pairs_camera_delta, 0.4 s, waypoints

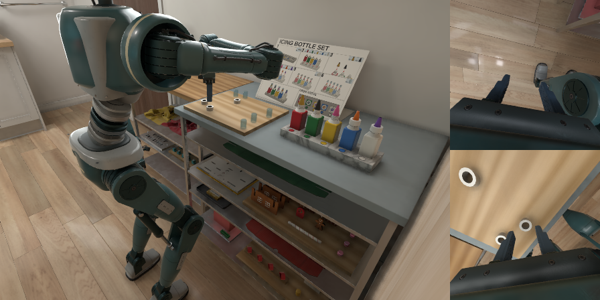R -64 -224 1064, -2 85 53, 2 53 -85, 43. L -462 142 1363, -2 86 52, 71 38 -60, 61. Base. Camera 1309, 1 -85 -53

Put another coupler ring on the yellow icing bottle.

R: position x=-2 y=+40 z=+23 rotation rx=-0.1 ry=+0.0 rz=+0.0 | L: position x=+0 y=+0 z=+0
